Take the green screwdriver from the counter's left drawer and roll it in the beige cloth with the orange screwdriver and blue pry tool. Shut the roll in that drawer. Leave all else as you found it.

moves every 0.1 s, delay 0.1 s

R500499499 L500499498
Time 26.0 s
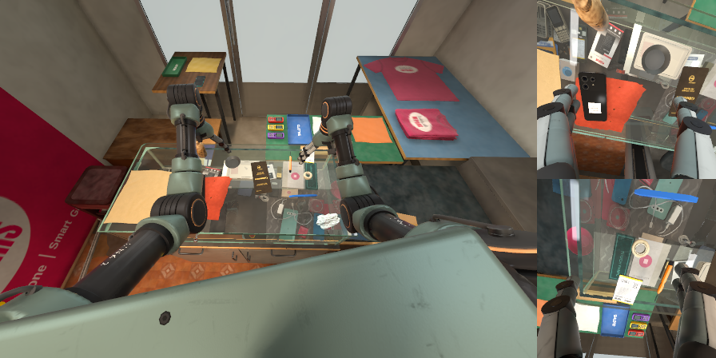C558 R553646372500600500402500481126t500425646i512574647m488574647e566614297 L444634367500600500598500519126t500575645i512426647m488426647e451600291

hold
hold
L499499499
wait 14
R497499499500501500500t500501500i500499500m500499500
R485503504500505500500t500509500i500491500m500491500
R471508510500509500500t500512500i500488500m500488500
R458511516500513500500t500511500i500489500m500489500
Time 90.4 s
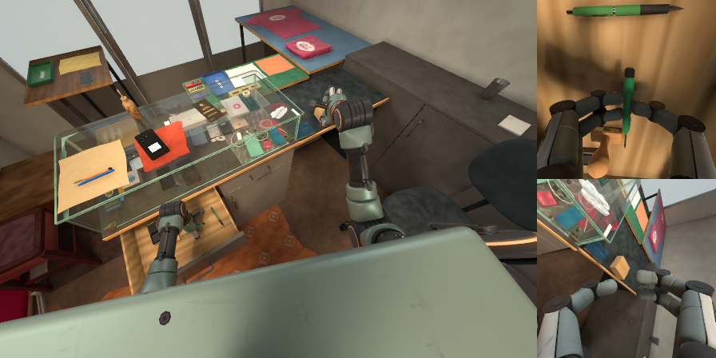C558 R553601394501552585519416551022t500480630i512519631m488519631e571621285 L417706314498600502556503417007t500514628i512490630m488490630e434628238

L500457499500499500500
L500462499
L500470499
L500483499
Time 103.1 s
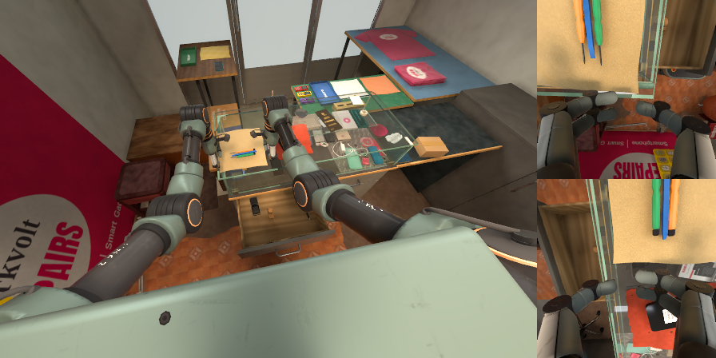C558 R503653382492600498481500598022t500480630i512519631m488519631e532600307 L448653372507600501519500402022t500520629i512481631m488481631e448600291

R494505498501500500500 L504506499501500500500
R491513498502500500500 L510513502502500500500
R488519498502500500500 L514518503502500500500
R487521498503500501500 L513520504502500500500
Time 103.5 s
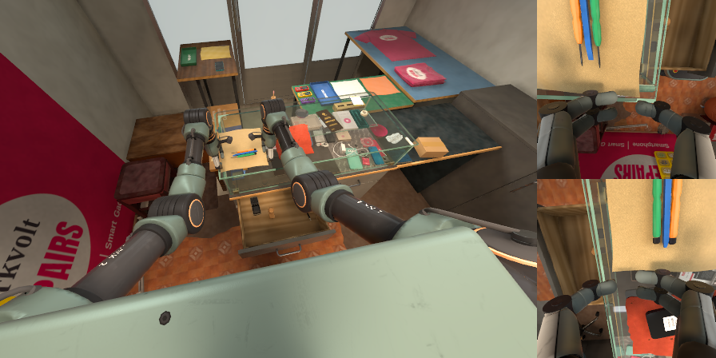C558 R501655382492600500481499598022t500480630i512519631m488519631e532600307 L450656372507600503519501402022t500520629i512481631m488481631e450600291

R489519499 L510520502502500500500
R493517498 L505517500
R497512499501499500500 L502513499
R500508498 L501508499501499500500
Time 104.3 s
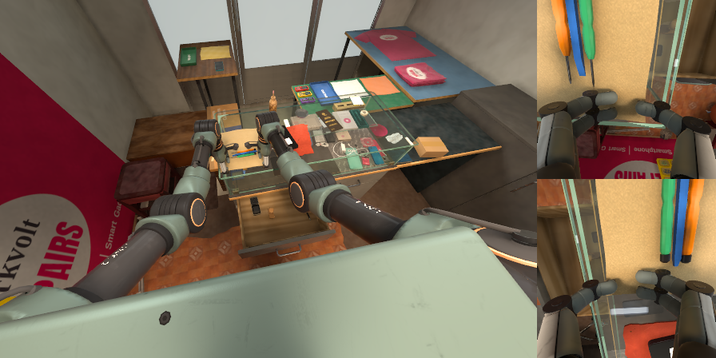C558 R496667382492600503480496598022t500480630i512519631m488519631e530599306 L454667374507600506520504402022t500520629i512481631m488481631e451600291

hold
R501500498 L500500499
R501501498 L500502499
R501502498 L500502498
Rt500503500i500495500m500496500 L500503498t500495500i500504500m500504500
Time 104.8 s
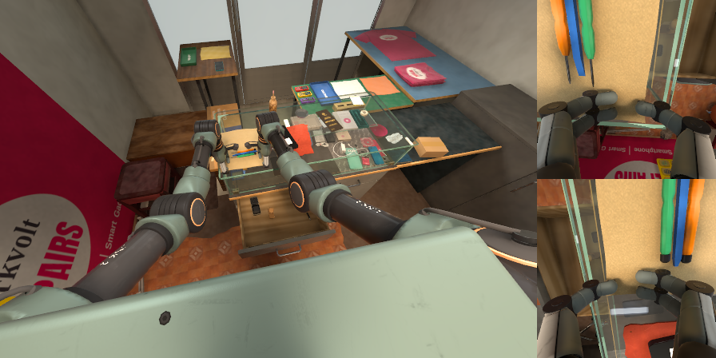C558 R496667382492600503480496598022t500480629i512519631m488519631e530599307 L454667374507600506520504402021t500520629i512481631m488481630e451599291

R500502499m500495500 Lt500495501i500505500m500505500
L500503498
Rt500503501m500497501 Lt500497499i500504498m500503499
R501502499t500500499i500498499m500499500 Lt500492496i500508496m500507497
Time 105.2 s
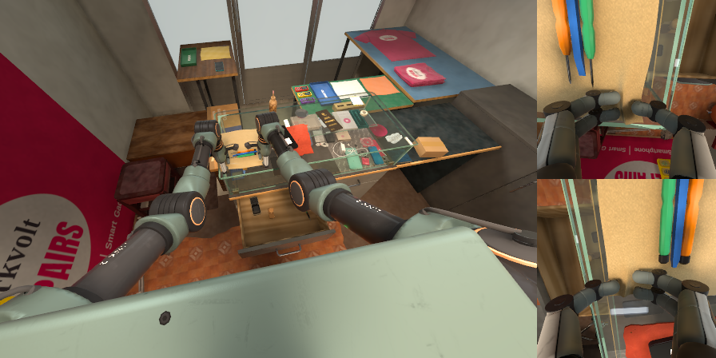C558 R496667383492600503480496598015t500483629i512515631m488515630e530599308 L454667375507600506520504402012t500514628i512485631m488486630e450599292

Rt500506497i500493497m500495498 L500503498t500489494i500510495m500509496
Rt500510494i500488494m500491495 Lt500492496i500507497m500507498
Rm500492497 Lt500497500i500503500m500503501
R501501498t500505499i500494498m500495499 L501501498t500500502m500500502
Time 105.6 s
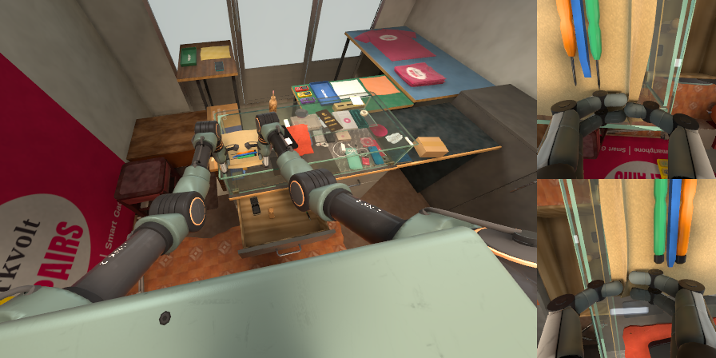C558 R496668383492600503480496598004t500489626i512509628m488510627e530599307 L454668374507600506520504402000t500506624i512493627m488493626e450599292

Rt500500502i500499501m500498502 Lt500501503i500500502m500499503
R500501498t500499503i500500502m500499502 L500502497
R500502499i500500502m500500502 L500503498t500502502i500499501
Rt500499502 Lt500502502i500499501m500499502
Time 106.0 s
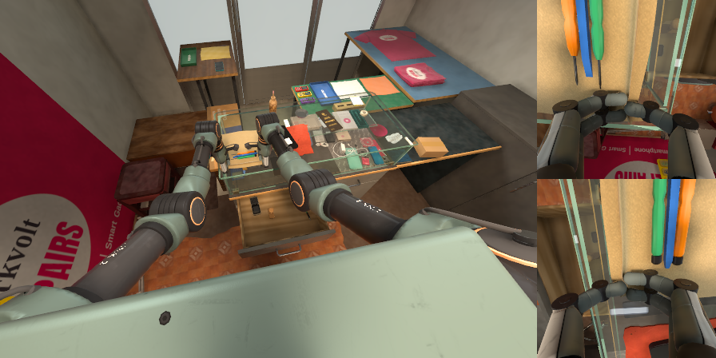C558 R496668383492600503480495598000t500491626i512505628m488506627e530599308 L454668375507600506520505402000t500506626i512493629m488493627e450599292

Ri500500501m500501502
Ri500499500m500500502 Li500500501m500499502
Rt500504499i500496498m500497500 Lt500497499i500504498m500503500
Rt500509495i500492495m500493497 Lt500492496i500508496m500506498
Rt500511494i500490494m500491496 L500503497t500489494i500510495m500509497
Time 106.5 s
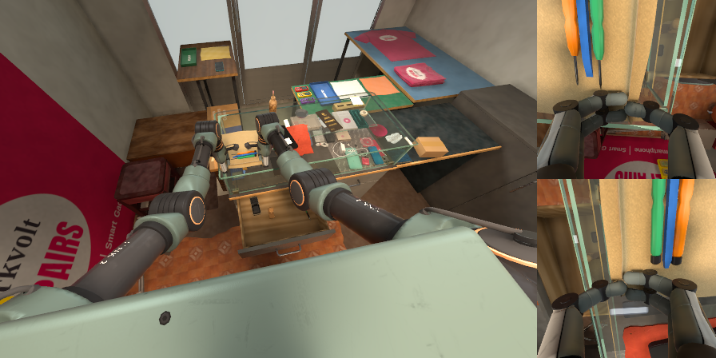C558 R496668383492600503480495598000t500492626i512505629m488506628e530598308 L454668375507600506520505402000t500506626i512493629m488493627e450599293

Li500509495
Ri500491495
Rt500510494 Lt500490494i500509495
R501503498t500511494 Lm500510496
Rm500491497
R501502498 L500502498t500489493
R501497499499500500500 L500497499
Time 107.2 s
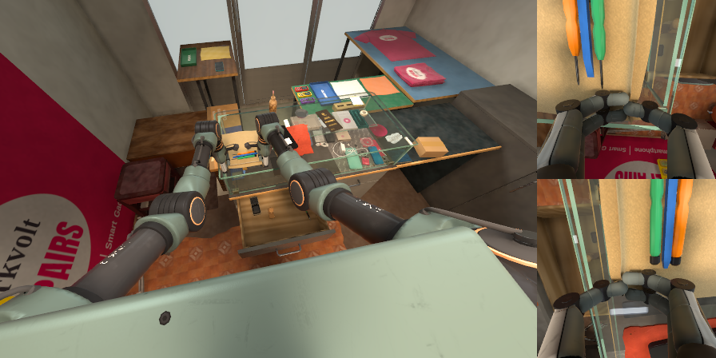C558 R496668383492600503480495598000t500493627i512503629m488505628e530598308 L454668375507600506520505402000t500505627i512495629m488494628e450599292

R502491502498500500500i500490495m500490496 L500490501498501499500
R502482508498501500500t500511493i500490494 L500481506498501500500i500510494
R501475512m500490495 L499475511499501500500
R500476518502499502500t500512493i500490494m500489495 L497477517503501499500
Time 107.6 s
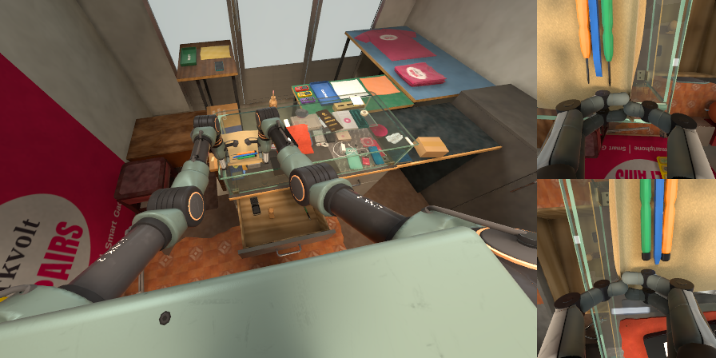C558 R496663385492600501481498598000t500493627i512503629m488505629e530596309 L454663376507600504519502402000t500505627i512495629m488494629e450596293

R498482523506498504500 L495482522507501498500m500511495
R497491526510498507500t500512492 L494491525511501498500
R496498526513499508500t500512492i500489493m500489494 L493498526514501497500t500488492
R497505524514499509500 L494505523516502497500
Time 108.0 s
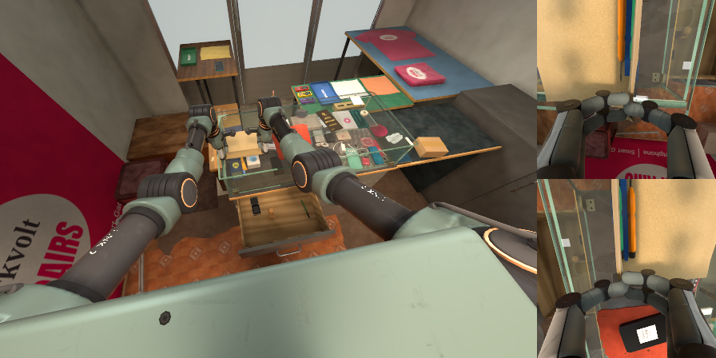C558 R495658395485598510479487597000t500493628i512503630m488504630e531589315 L452658387510598514517513402000t500505627i512495630m488494629e447589299

R498508521514498509500 L494507520516502499500m500510495
R499509516513499507500t500506495i500496496m500495496 L495509515514501500500t500495495i500504496m500505497
R500507511511500504500t500494500i500509500m500507500 L496508512512500501500t500507500i500493499m500494500
R500504507508500501500t500485503i500516501m500516501 L497505507508499502500t500516503i500485501m500486502
